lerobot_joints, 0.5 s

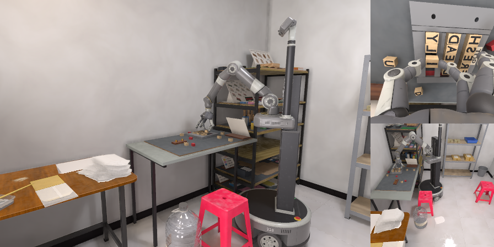R joints -5 41 -22 103 12 43 -16, 611 -124 83, 6 -3 -100, 91 -42 6, 29, tips 0 -28 176, 30 109 169, 0 24 178, -30 111 168. Torso joints 743. Base. Camera 27 1887 491, 37 -91 -17, -93 -37 -1
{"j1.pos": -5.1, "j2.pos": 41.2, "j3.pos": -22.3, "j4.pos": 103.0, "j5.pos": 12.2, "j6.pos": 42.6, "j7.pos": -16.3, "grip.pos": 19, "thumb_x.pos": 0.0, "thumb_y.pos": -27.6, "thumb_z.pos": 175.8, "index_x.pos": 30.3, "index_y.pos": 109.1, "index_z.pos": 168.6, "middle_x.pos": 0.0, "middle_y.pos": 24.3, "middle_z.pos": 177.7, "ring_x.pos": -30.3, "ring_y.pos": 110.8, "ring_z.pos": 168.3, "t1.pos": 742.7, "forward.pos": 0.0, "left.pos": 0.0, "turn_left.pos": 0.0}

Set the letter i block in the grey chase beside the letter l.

{"j1.pos": -4.4, "j2.pos": 43.5, "j3.pos": -20.9, "j4.pos": 102.9, "j5.pos": 13.9, "j6.pos": 39.8, "j7.pos": -16.4, "grip.pos": 9, "thumb_x.pos": 0.0, "thumb_y.pos": -24.6, "thumb_z.pos": 175.0, "index_x.pos": 30.3, "index_y.pos": 109.0, "index_z.pos": 168.7, "middle_x.pos": 0.0, "middle_y.pos": 19.7, "middle_z.pos": 176.4, "ring_x.pos": -30.3, "ring_y.pos": 116.0, "ring_z.pos": 164.1, "t1.pos": 742.7, "forward.pos": -0.1, "left.pos": 0.0, "turn_left.pos": 0.0}
